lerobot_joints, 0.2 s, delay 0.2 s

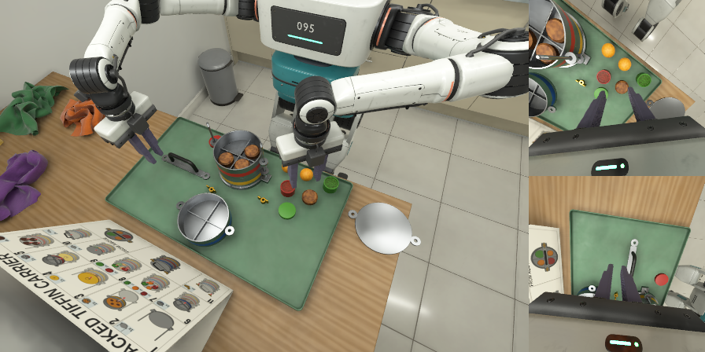R joints 110 31 -108 64 -71 91 -59, 579 -247 123, 0 0 -100, -100 0 0, 18. L joints 116 34 -108 98 -69 84 -76, 461 149 108, 0 0 -100, -70 71 0, 52. Torso joints 304. Base. Camera 782 253 679, -42 -30 -85, -47 88 -7
{"right_j1.pos": 110.3, "right_j2.pos": 30.7, "right_j3.pos": -108.2, "right_j4.pos": 63.9, "right_j5.pos": -71.1, "right_j6.pos": 91.2, "right_j7.pos": -59.2, "right_grip.pos": 14, "left_j1.pos": 115.8, "left_j2.pos": 33.7, "left_j3.pos": -108.2, "left_j4.pos": 97.8, "left_j5.pos": -69.1, "left_j6.pos": 84.3, "left_j7.pos": -75.5, "left_grip.pos": 41, "t1.pos": 304.5, "forward.pos": 0.0, "left.pos": 0.0, "turn_left.pos": 0.0}

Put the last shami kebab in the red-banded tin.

{"right_j1.pos": 110.4, "right_j2.pos": 30.6, "right_j3.pos": -108.2, "right_j4.pos": 63.8, "right_j5.pos": -71.1, "right_j6.pos": 91.3, "right_j7.pos": -59.2, "right_grip.pos": 14, "left_j1.pos": 112.5, "left_j2.pos": 36.5, "left_j3.pos": -112.3, "left_j4.pos": 101.1, "left_j5.pos": -73.5, "left_j6.pos": 79.1, "left_j7.pos": -75.8, "left_grip.pos": 41, "t1.pos": 303.7, "forward.pos": 0.0, "left.pos": 0.0, "turn_left.pos": 0.0}
